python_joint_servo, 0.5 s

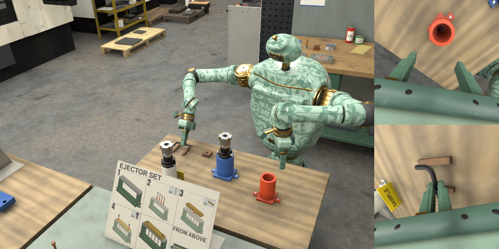R joints 78 72 -76 121 -136 73 103, 512 -302 40, 45 15 -88, -83 -29 -48, 7. L joints 130 48 -106 102 -107 111 -28, 497 247 199, 2 1 -100, -69 -72 -2, 74. Torso joints 261. Base. Camera 1471 814 1035, -57 -64 -52, -72 69 -6
right.servo_j([1.357, 1.252, -1.331, 2.106, -2.381, 1.273, 1.800])
right.gripper.move(0.007)
left.servo_j([2.261, 0.838, -1.858, 1.787, -1.876, 1.932, -0.491])
left.gripper.move(0.074)
torso.move(0.261)
base.move(0.000, 0.000, 0.000)

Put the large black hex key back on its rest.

right.servo_j([1.300, 1.250, -1.343, 2.095, -2.434, 1.202, 1.861])
right.gripper.move(0.000)
left.servo_j([2.261, 0.837, -1.859, 1.786, -1.876, 1.932, -0.491])
